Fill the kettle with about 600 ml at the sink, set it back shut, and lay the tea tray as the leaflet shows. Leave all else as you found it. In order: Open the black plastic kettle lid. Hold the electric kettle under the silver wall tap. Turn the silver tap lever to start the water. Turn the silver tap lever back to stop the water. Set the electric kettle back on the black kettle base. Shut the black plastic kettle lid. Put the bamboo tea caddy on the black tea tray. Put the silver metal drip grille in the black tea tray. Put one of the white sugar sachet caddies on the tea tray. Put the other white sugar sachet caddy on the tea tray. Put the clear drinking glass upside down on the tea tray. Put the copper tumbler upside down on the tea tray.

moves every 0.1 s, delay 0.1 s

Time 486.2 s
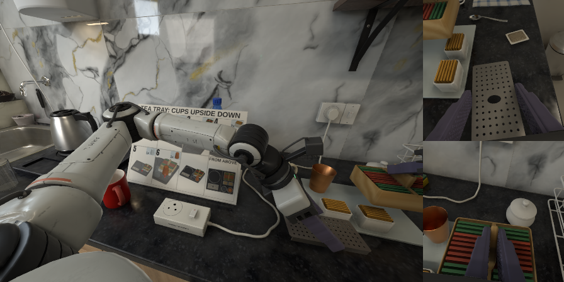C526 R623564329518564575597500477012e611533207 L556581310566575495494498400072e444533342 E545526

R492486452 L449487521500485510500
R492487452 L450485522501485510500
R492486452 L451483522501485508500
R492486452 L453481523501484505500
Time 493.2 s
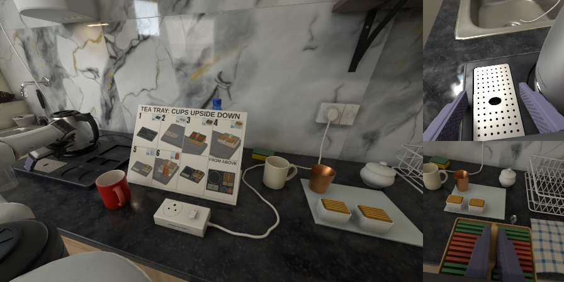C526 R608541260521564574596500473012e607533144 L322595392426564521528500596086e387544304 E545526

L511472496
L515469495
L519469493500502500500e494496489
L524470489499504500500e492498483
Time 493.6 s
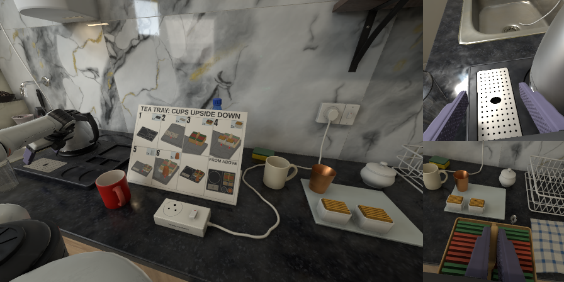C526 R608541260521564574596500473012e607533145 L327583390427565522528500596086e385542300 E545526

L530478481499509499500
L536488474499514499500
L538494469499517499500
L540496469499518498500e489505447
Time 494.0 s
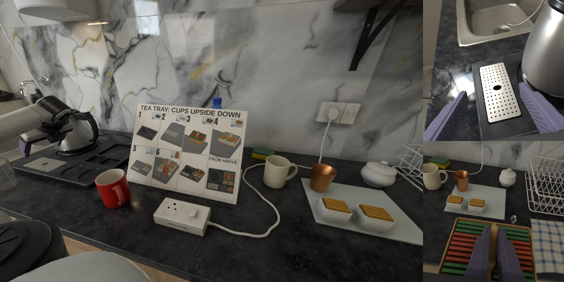C526 R608540260521564574596500473012e607532145 L341574381431565533544501590086e379539282 E545526

L541497470498518497500
L542498471498518497500
L544497474498519498500
L546497477498519498500e502510468
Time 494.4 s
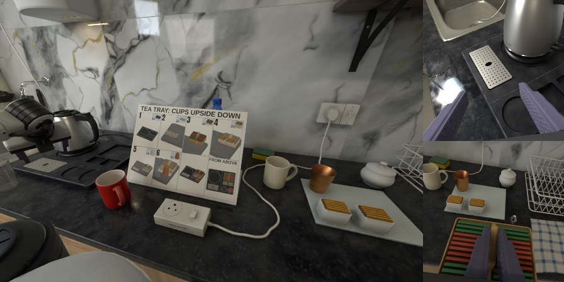C526 R608541260521564574596500473012e607533144 L362572367446567551569501572086e377542262 E545526

L549497481498518498500e502522479
L551497485499518498500e503539493
L554497489499519498500e504546507
L555497493498519499500e503535514
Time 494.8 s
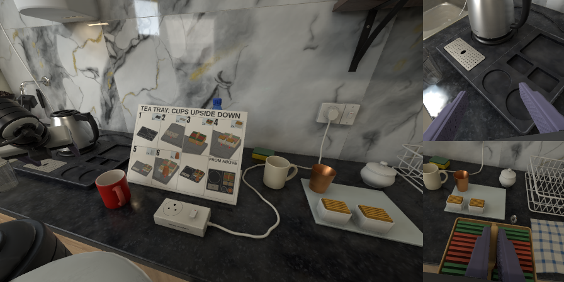C526 R608541260521564574596500473012e607533144 L381571360461568561584500554086e378557257 E545526

L553493502498519499500e500513518
L551489511499519499500e499498525
L552488515499519499500e498493529
L554488515499518499500e499490533
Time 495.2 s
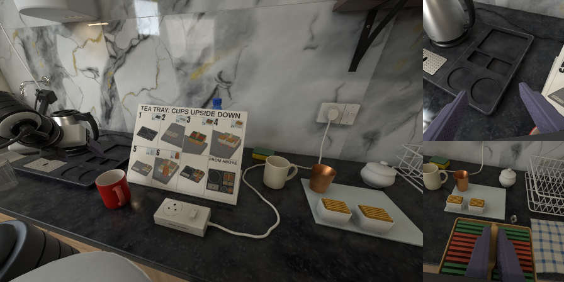C526 R608541260521564574596500473012e607533144 L403567362480570569596501528086e378559267 E545526

L554488513499518500500
L555489510499517500500
L555490508499517499500
L555491506500516499500
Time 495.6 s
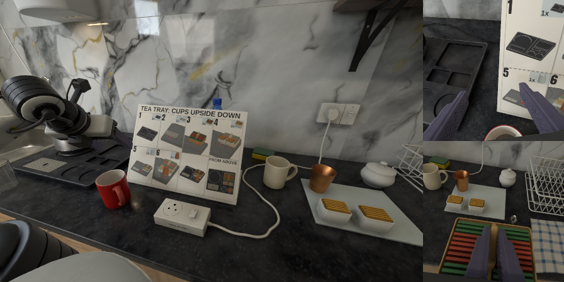C526 R608541260521564574596500473012e607533144 L428562367498571570600501502086e379553282 E545526

L555492504500515499500
L556493501499514500500
L556494499499513500500
L555496497500513499500
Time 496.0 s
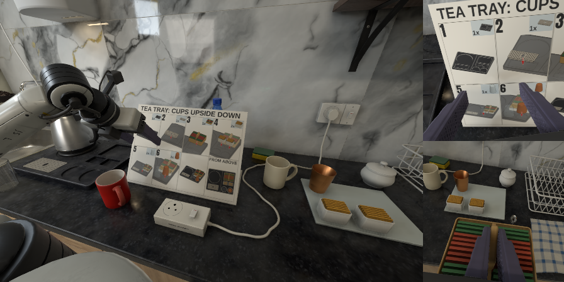C526 R608541260521564574596500473012e607533144 L455558368515572568597501477086e384548299 E545526

L554497494500512499500
L554497492499510500500
L554499489499509500500
L554500487499508500500
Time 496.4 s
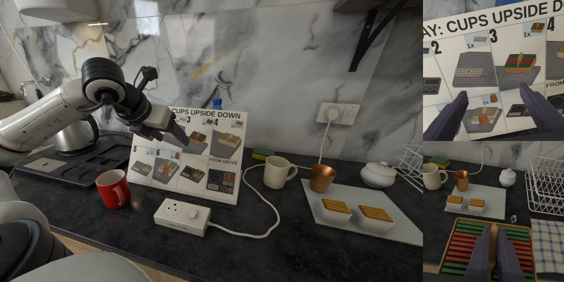C526 R608541260521564574596500473012e607533144 L479557364526573564593501462086e396544317 E545526

L552501483499508500500
L551503481499507500500e541494533
L549505478499506500500e544490529
L547505476499505500500e547490526
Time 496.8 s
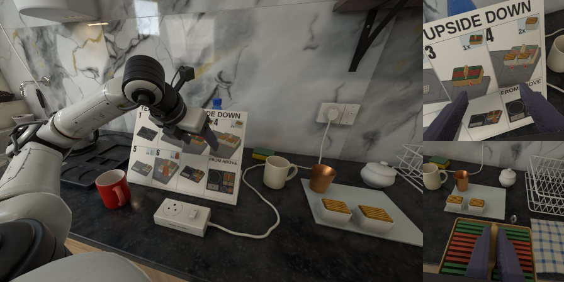C526 R608541260521564574596500473012e607533144 L499558357531574560589500454086e415540333 E545526

L545507473498504501500
L545508472498503501500
L547504477498502500500e555487514
L550500482498502500500e550477507
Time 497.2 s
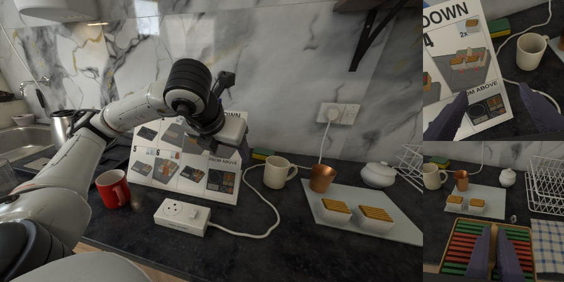C526 R608541260521564574596500473012e607533144 L520561345533576557586500449086e439536342 E545526

L551498485e549475502
L550500485500501500500e550479498
L550504485500500500500e551484495
L550507484501498499497e550482490
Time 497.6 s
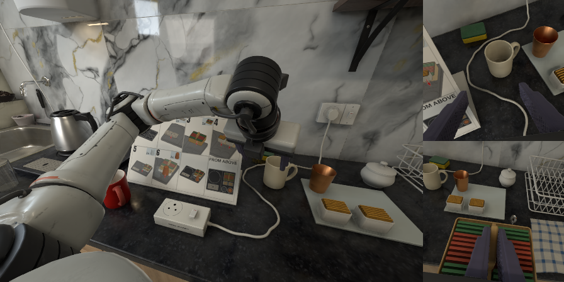C526 R608541260521564574596500473012e607533144 L542561339532577555586501449086e462526341 E545526

L548512484503496498500e551486486
L547515485504494497500e553496484
L545520485505492497500e554496479
L543523485506491497500e552495474
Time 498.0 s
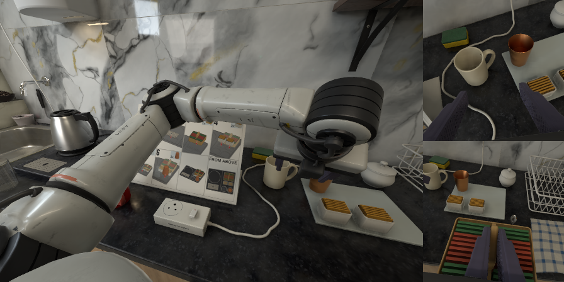C526 R608541260521564574596500473012e607533144 L565568331528573563591502458083e486522333 E545526

L541523486506491496495e550502471
L538523487506491496493
L530519490505493497500
L522513492503495498500
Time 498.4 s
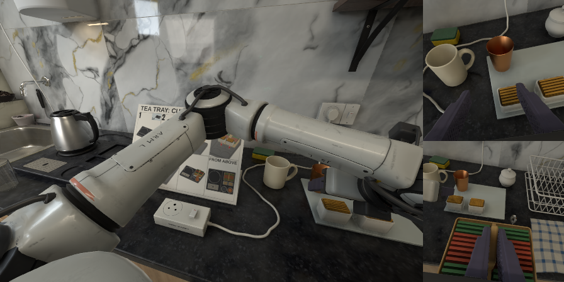C526 R608541260521564574596500473012e607533144 L581577325522565573596501471076e506525320 E545526

L511507496
L503502499501500499500
hold
hold
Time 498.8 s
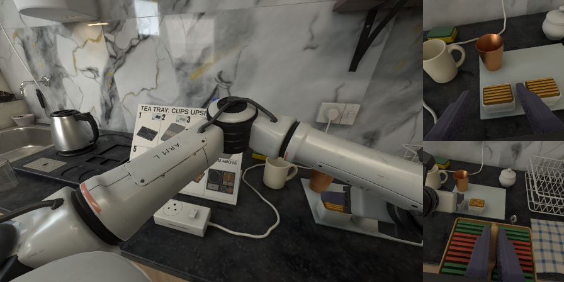C526 R608541260521564574596500473012e607533144 L584579324521564574596500473076e510526317 E545526

L502507504
L504515508
L505519510
L505519510
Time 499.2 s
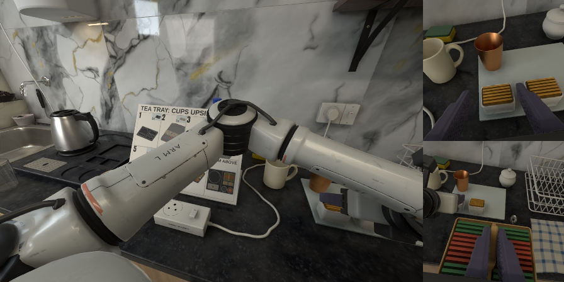C526 R608541260521564574596500473012e607533144 L585583326521564574596500473076e510529318 E545526

L504519509
L503516509
L503513508
L502510507
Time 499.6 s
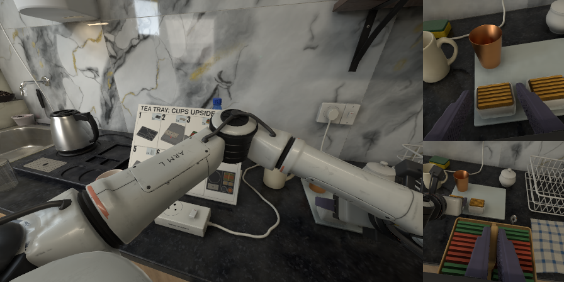C526 R608541260521564574596500473012e607533144 L587591330521564574596500473076e510533319 E545526

L501506504
hold
hold
L500500500500500500460
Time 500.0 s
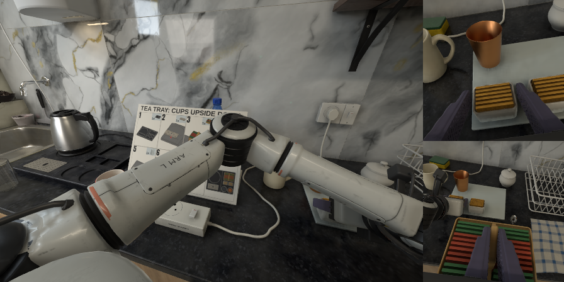C526 R608541260521564574596500473012e607533144 L588593332521564574596500473076e510534319 E545526

L500500500500500500460
L500500500500500500460
hold
L500499500500500500460
L500500500500500500490
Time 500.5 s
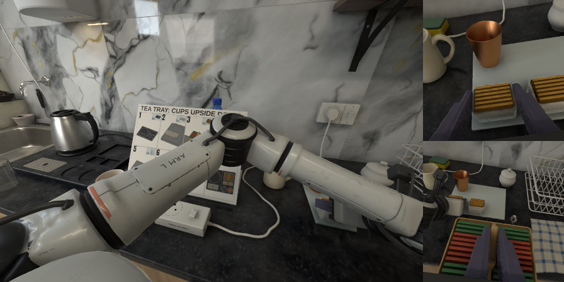C526 R608541260521564574596500473012e607533144 L588593332521564574596500473064e510534319 E545526

L500500500500500500490
L500500500500500500490
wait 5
L500488500
L499476500499501500500
L494467500499503500500
L489464501500506500500
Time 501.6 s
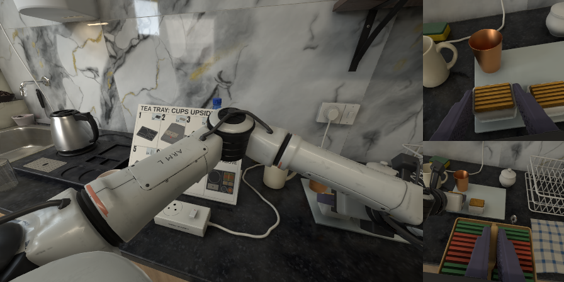C526 R608541260521564574596500473012e607533144 L587584332522565573596500470064e507529321 E545526

L481467502501511500500
L474473502500515500500
L470476502500517500500
L469477502500517500500
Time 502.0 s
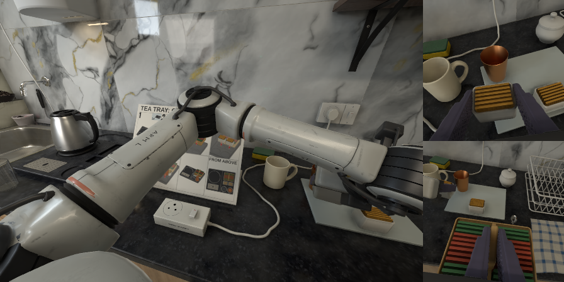C526 R608541260521564574596500473012e607533144 L575570333540564566585500448064e490522331 E545526

L470477501500517501500
L470477501500517501500e442493516
L470477501500517500500
L469477501499517500500
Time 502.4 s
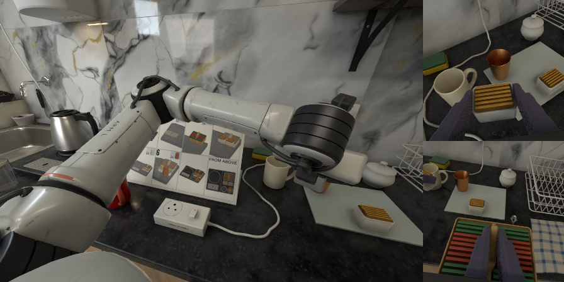C526 R608541260521564574596500473012e607533144 L563561333554564555571500430064e464520339 E545526

L469477500499517500500
L469477500500517500500
L469477500500517501500
L469477501500517501500
